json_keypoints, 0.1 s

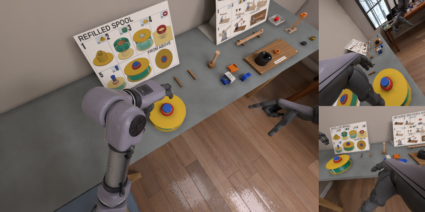R 598 -108 125, -35 56 -75, 90 41 -11, 71, tips 15 -12 123, 26 105 125, 5 43 74, -11 40 66, -27 38 60. L 568 286 194, 14 -11 -98, -78 61 -17, 88, tips 15 5 125, 25 -98 125, 5 -98 125, -11 -40 66, -27 -37 60. Base. Camera 369 246 646, 39 7 -92, 16 -99 -1
{"right": {"points": [640.2, -175.4, 214.9, 556.6, -126.5, 130.6, 639.2, -88.8, 120.1], "thumb": [14.9, -12.3, 123.0], "index": [25.8, 104.8, 124.6], "middle": [5.0, 43.3, 74.0], "ring": [-11.3, 40.1, 65.9], "little": [-27.0, 37.6, 59.6]}, "left": {"points": [551.6, 298.8, 312.0, 526.1, 318.9, 184.5, 609.9, 253.4, 203.2], "thumb": [14.9, 5.0, 124.5], "index": [25.2, -97.8, 125.3], "middle": [5.0, -98.3, 125.2], "ring": [-11.3, -39.8, 65.7], "little": [-27.0, -37.3, 59.6]}, "base": [0.0, 0.0, 0.000]}

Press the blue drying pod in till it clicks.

{"done": true}
